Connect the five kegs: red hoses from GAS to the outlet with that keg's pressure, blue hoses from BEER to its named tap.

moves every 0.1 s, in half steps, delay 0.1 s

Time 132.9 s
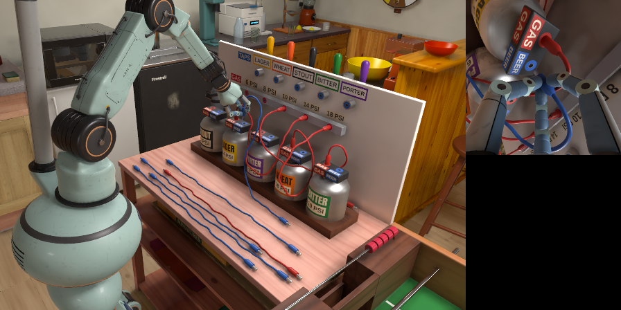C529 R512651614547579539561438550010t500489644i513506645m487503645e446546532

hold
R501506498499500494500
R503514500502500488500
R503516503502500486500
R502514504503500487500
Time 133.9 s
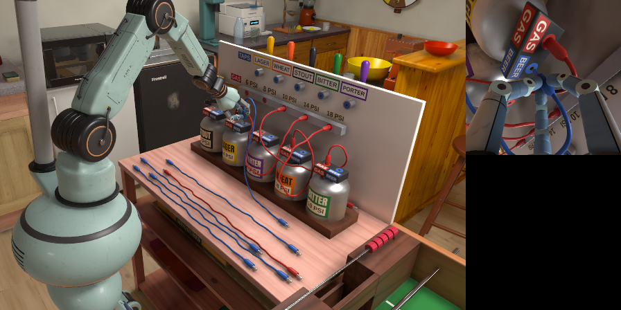C529 R513654615555573541554432549010t500490644i513506645m487504645e446548535

hold
R503502500499500502500
R503502500497500503500
R501504498497500503500
R500504500
R500506500
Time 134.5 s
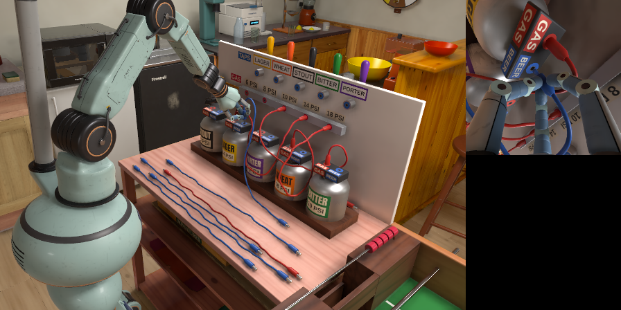C529 R513654614554574540555433550010t500490644i513506645m487504645e446548535

R500508500
R500512500
R500516500
R500518500
R500520500
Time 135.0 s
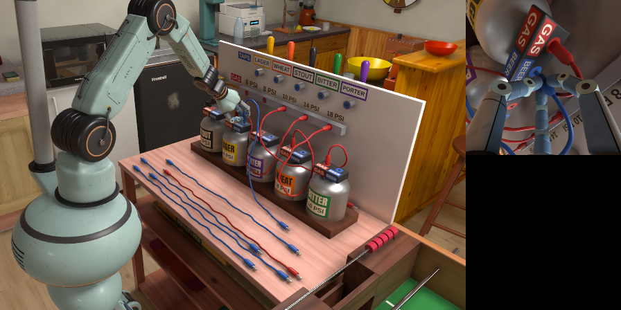C529 R513657614554574540555433550009t500490644i513507645m487504645e447549536

R500518500
hold
Ri483490490
hold
hold
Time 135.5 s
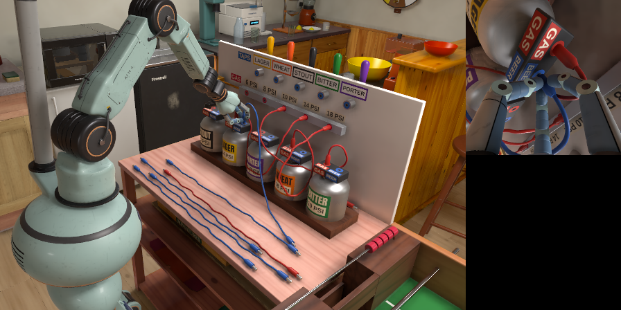C529 R513658614554574540555433550009t500491644i513508645m487505645e447550536

hold
hold
R502510501t500515491i476486483m525489483
R502512501t500518489i473484480m528487480
R502516501i472484479m528486479
R502522501
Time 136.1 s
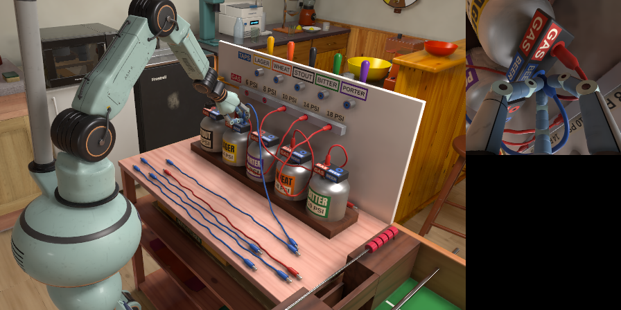C529 R513659614554574540555433550008t500492643i512508645m487505645e447550536

R502526501t500517489i472483479m529486479
R503528503
R503528503
hold
hold
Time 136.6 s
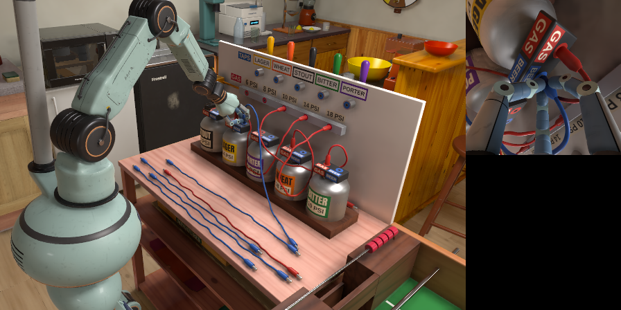C529 R512660614555573540554432550008t500495642i511511645m487506645e447551537

hold
R502512501t500512492i476482482m527486482
R500500500t500501498i487489492m515493492
R500500500t500488503i502497499m500502499
R500502500t500484504i507501501m495506501
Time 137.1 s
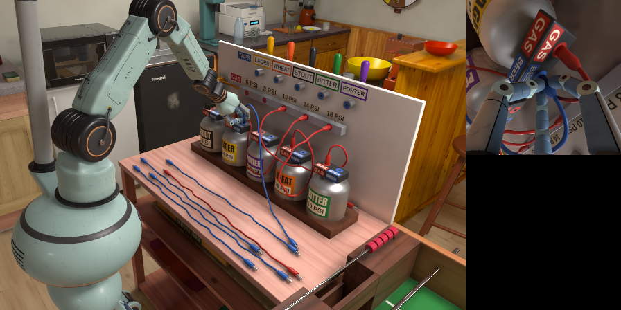C529 R513659614554574540555433550008t500493642i512509645m486505645e447550536

R498502499t500484505i507502502m495507502
R500498500t500492502i506502501m495506502
R503498500495504506500t500494502i502501501m496504502
R507496501491506514500
R506492502490508518500t500495502
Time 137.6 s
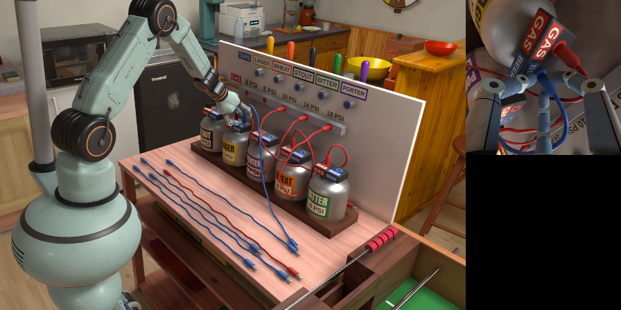C529 R513658614552578536559437551028t500479646i520510647m481512647e447550536

R506488505489510522500
R505486507488510524500t500500501i499501500
R505486507488510527500t500502499m499500500
R508486506488512527500i500503500
R508484506488512527500i500505500m499499500
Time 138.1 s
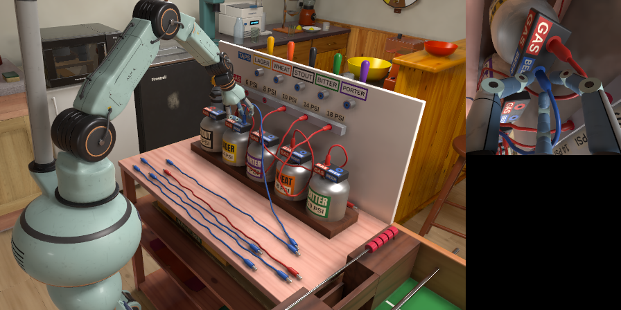C529 R514655615536591522575458550027t500478647i518507646m480512647e450554538

R508484506488510524500
R506490505494506513500i500507501m500499500
R504496501i501508501
Ri501508501m501500499
R504498498500502500500i502508501
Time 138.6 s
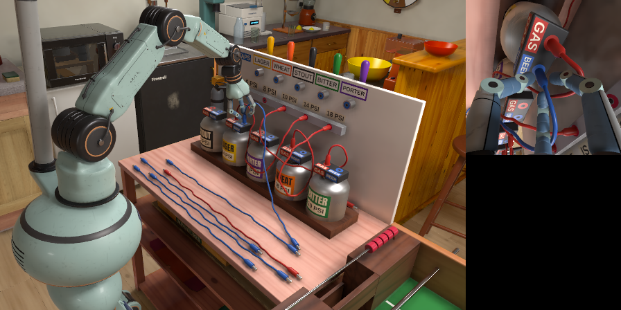C529 R514654616527595516581469549027t500478646i518509646m480511647e453557540

hold
R504498501i501507501
Ri501507501m500501500
hold
R504498501t500504500i497500500m503499500
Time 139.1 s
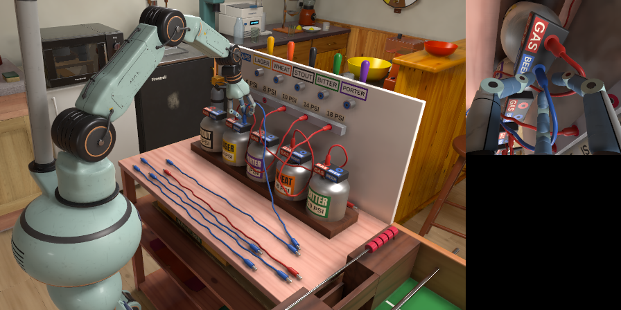C529 R514653616526595516581469549027t500478646i518512646m481511646e453557540

R509496502i497498500
R510496503t500504500i497498500m503498500
Rt500504500i497499500m503498500
R504500501t500504500i497500501m503498501
R503502500t500505500i497501501m503498500
